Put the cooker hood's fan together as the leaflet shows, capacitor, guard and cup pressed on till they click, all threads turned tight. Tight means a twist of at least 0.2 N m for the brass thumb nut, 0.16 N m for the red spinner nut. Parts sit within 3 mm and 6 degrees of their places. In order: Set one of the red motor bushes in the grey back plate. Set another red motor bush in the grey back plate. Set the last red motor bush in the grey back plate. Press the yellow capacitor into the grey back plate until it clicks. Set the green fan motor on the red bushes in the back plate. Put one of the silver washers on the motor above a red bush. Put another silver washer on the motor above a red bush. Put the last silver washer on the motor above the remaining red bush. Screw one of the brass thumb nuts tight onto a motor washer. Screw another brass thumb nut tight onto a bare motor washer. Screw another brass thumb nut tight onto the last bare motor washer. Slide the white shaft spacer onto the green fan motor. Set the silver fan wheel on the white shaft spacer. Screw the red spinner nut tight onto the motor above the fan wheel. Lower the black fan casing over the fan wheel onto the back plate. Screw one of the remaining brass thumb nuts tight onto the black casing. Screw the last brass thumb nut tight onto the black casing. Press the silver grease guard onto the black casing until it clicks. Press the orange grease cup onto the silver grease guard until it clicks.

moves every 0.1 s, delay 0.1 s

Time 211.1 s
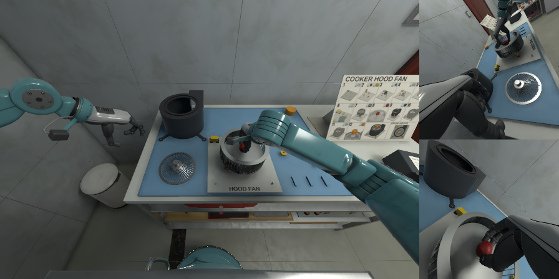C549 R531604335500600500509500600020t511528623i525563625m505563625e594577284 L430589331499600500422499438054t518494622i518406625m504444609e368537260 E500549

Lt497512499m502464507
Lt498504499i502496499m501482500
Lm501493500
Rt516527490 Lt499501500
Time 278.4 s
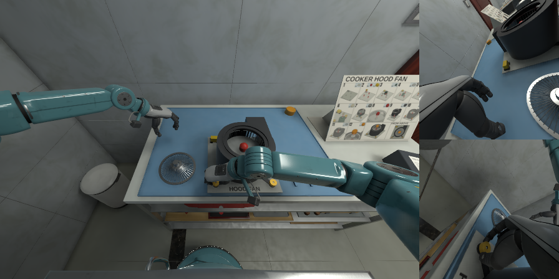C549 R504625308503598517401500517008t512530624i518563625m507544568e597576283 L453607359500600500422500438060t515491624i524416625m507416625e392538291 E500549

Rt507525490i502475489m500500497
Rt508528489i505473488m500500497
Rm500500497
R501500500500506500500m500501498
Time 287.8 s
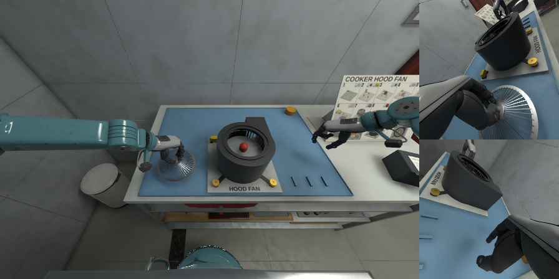C549 R610607340500600500422500563020t515522624i515571625m506543574e626558256 L465611328500600500428500430015t516469624i524439625m506439625e384538285 E500549

L527446503t502476491i498512495m499512494e518467512
L538451505t503475490m500513494e527469518
L546459505
L553466506
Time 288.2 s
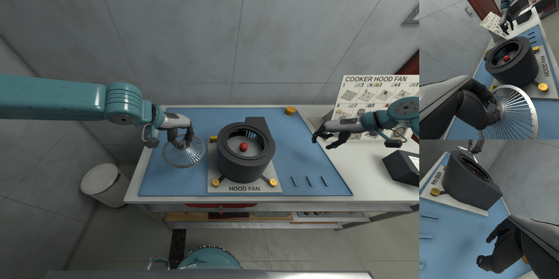C549 R610607339500600500422500563020t515522624i515571625m506543574e626558256 L480587329500600500428500430015t516469624i524439625m507439625e395522291 E500549

L557473506
L560479507e555486521
L561484507e558488518
L562490507e559495515
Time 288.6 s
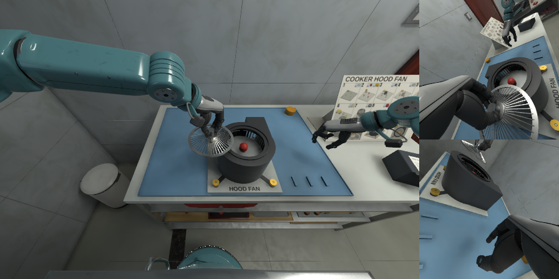C549 R610607340500600500422500563020t515522624i515571625m506543574e626558256 L503578332499600500428499431015t516469624i525439625m507439625e411517299 E500549

L560498507e558502511
L552507506
L541513505
L525514504
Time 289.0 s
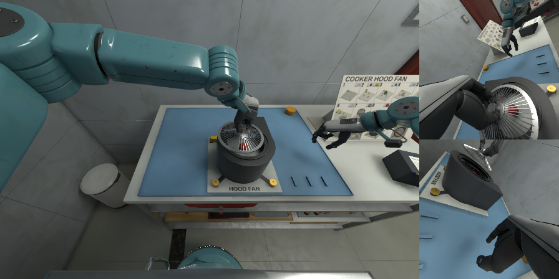C549 R610607339500600500422500563020t515522624i515571625m506543574e626558256 L527578334499600499428499431015t516469624i525439625m507439625e436517304 E500549

L510513502
L502509501
hold
hold
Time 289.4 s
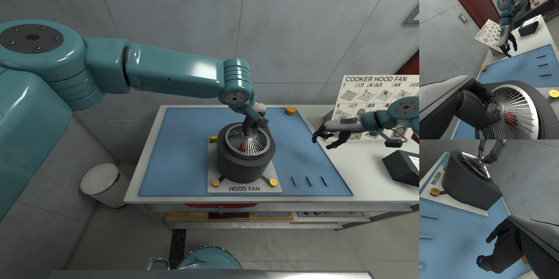C549 R610607340500600500422500563020t515522624i515571625m506543574e626558256 L532583335500600500428500430015t516469624i525439625m507439625e443521305 E500549

hold
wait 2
L499501499502500500500
L498503499503500501500
L498505499
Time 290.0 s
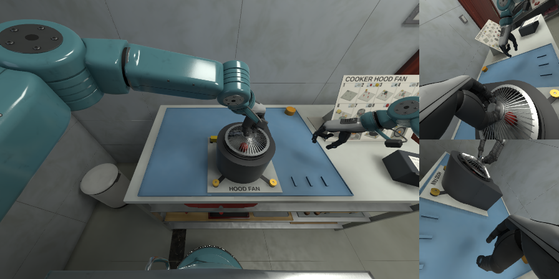C549 R610607340500600500422500563020t515522624i515571625m506543574e626558256 L531583335500600502428501430015t516469624i525439625m507439625e443521305 E500549

L499506499
L500506500
L500503500
hold
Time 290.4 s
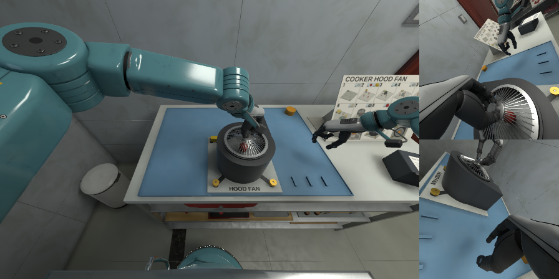C549 R610607340500600500422500563020t515522624i515571625m506543574e626558256 L531586334499600503428501431015t516469624i525439625m507439625e443522305 E500549

hold
L500503500t503471488i497515494m498515492
L500506500t504465483i496518492m498519490
L499508500t504464482i496519492e500501500
L499511501e501501500
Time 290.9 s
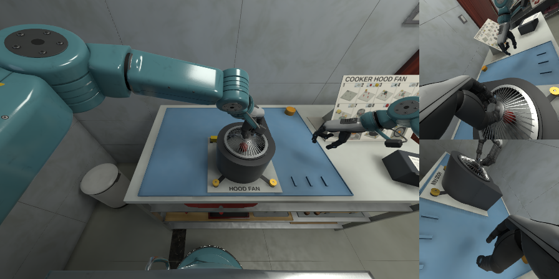C548 R610607340500600500422500563020t515522624i515571625m506543574e626558256 L531586335500600503428502431014t515468623i524440624m506439624e443523305 E500549

Le502504501
Re501497500 Lt505463482i496517493m500518491
hold
hold
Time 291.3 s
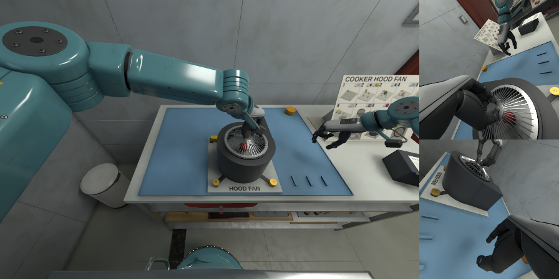C548 R610607340500600500422500563020t515522624i515571625m506543574e626557257 L531586335500600503428502430014t516468623i524440624m507439624e443522305 E500549

L499513500
L499515499
hold
L499515500499500501500
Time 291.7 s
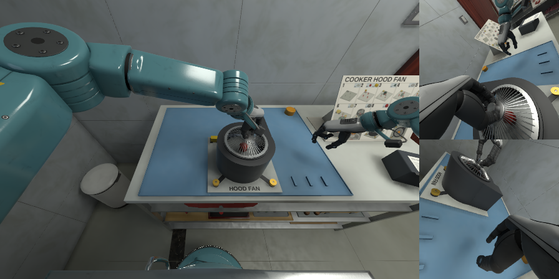C548 R610607340500600500422500563020t515522624i515571625m506543574e626558257 L531586335500600504428503430014t516469623i524439624m508439624e443522305 E500549

hold
hold
L499517500
L499519500
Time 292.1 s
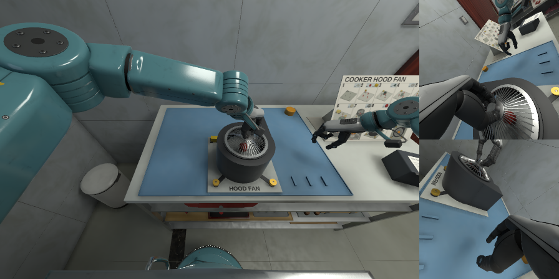C548 R610607340500600500422500563020t515522624i515571625m506543574e626558257 L531586335501600505428504430014t516469623i524440624m508439624e443522305 E500549

hold
hold
L499508500
L499500500
L500498500
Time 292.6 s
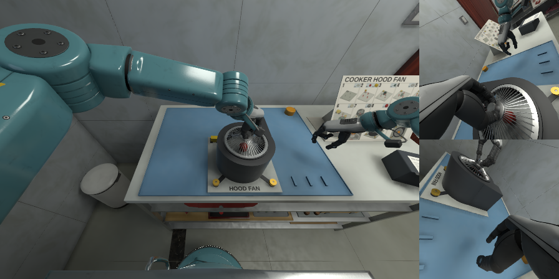C548 R610607340500600500422500563020t515522624i515571625m506543574e626558257 L531586335500600504428503430014t516468623i524439624m508439625e443522305 E500549

L500498500
L500498500
hold
hold
Rt500499501i500502501m500500501
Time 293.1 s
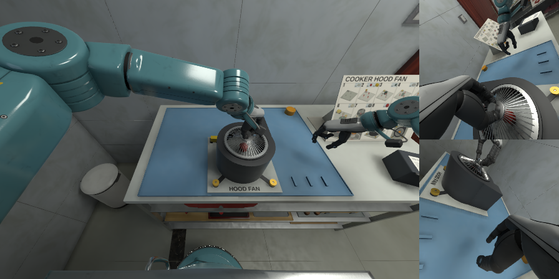C549 R610607340500600500422500563020t515522624i515571625m506543574e626557256 L531586334499600503428502430015t516468623i524439625m508438625e443522305 E500549

Rt500492502i501510502m500501512
Rt500480502i503521502m499513534
Rt500472499i506527499m498544547
Rt500474497i506522497m499557536
Ri506513497m502543516
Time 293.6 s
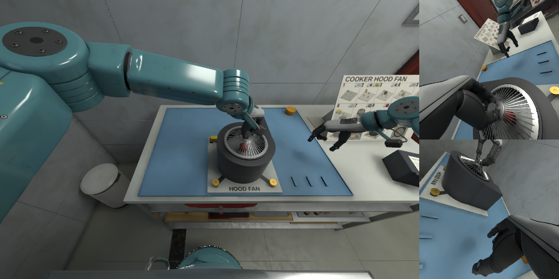C549 R610607340500600500422500563056t515504626i518593627m505557610e626557256 L531586334499600503428502430015t516468623i524439625m508438625e443522305 E500549

Rm502525501
hold
hold
Rm500502500
